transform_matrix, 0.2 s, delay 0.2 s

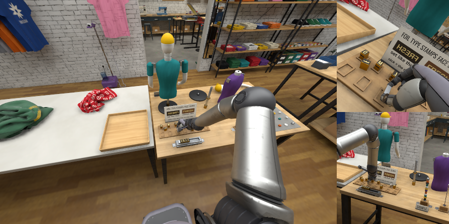R 536 -203 44, 3 34 -94, 100 -9 0, 7, tips 13 25 105, 13 52 106, 5 37 59, -9 34 53. Camera 129 -24 662, 67 -19 -72, -27 -96 0
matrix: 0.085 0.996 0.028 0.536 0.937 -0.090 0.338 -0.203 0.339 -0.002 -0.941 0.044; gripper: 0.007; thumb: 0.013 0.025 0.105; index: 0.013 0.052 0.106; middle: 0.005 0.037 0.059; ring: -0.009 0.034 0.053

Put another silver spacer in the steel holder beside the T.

matrix: 0.085 0.996 0.028 0.477 0.937 -0.090 0.339 -0.239 0.340 -0.003 -0.941 0.080; gripper: 0.000; thumb: 0.014 0.043 0.099; index: 0.016 0.035 0.100; middle: 0.005 0.037 0.055; ring: -0.009 0.034 0.050
